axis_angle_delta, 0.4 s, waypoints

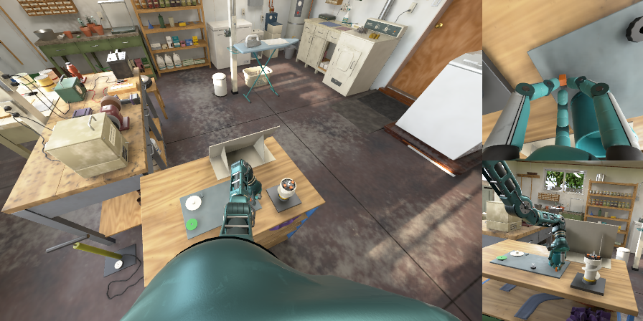R 480 -180 883, 0 0 -100, 68 73 0, 14, tips 0 -15 153, 15 8 153, -13 7 153. Base. Camera 103 -20 1713, 60 -16 -78, -26 -97 0

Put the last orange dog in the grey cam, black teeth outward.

position: 0.0 0.0 0.0; gripper: 0.8; thumb: 0.0 0.1 -0.1; index: -0.2 -0.1 -0.1; middle: 0.6 -0.4 0.0
base: 0.0 0.0 0.0
